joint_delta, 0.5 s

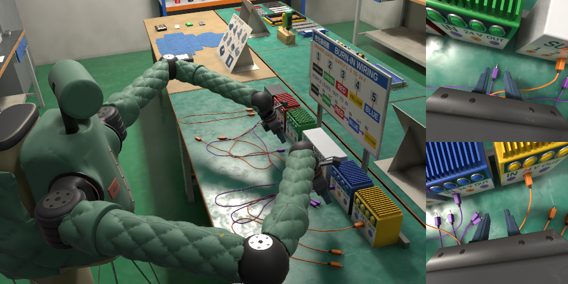R joints 95 27 -97 101 70 -74 67, 841 26 101, 42 8 -91, 19 -98 1, 31. L joints 100 73 -106 114 68 -69 59, 757 472 72, 42 9 -91, 21 -98 0, 31. Torso joints 554. Camera 517 -1076 1024, -3 85 -52, 100 -1 -7

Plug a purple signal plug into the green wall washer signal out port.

R500500500500500500499500 L477503496497489531478500
